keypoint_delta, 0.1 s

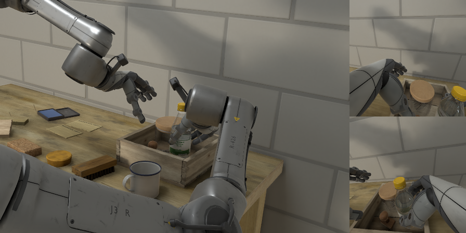R 43 379 966, -49 74 46, 69 0 73, 57, tips 13 14 134, 25 87 136, 7 88 135, -11 82 131. L -53 327 1041, 64 77 9, -7 17 -98, 104, tips 8 17 129, 25 -119 131, 6 -119 132, -11 -120 128. Camera 488, 2 32 95, 100 -6 0

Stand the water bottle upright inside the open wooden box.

R500499500491499489511499511t499493500i499508500m499507500r500513500 L500500500t500501501i500500500m500500500r500500501
